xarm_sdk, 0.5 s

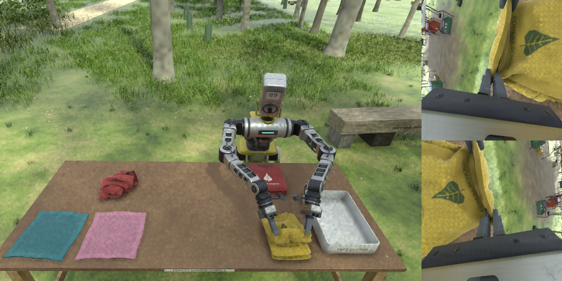R 740 -70 843, 67 32 -67, 70 3 71, 7. L 736 68 842, 69 -26 -67, -70 -2 -71, 6. Base. Camera 1478 -387 1803, -84 2 -54, 1 100 2
right.set_servo_cartesian([740.2, -70.3, 842.8, 133.3, -11.8, 104.6])
right.set_gripper_position(55)
left.set_servo_cartesian([735.6, 68.0, 842.1, -133.5, -11.7, -100.1])
left.set_gripper_position(50)
base.move(0.0, 0.0, 0.0)

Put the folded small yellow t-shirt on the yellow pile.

right.set_servo_cartesian([771.6, -69.3, 819.2, 129.1, -10.8, 105.4])
right.set_gripper_position(44)
left.set_servo_cartesian([767.4, 69.7, 818.2, -129.1, -10.8, -101.1])
left.set_gripper_position(35)
base.move(-0.1, 0.0, 0.0)
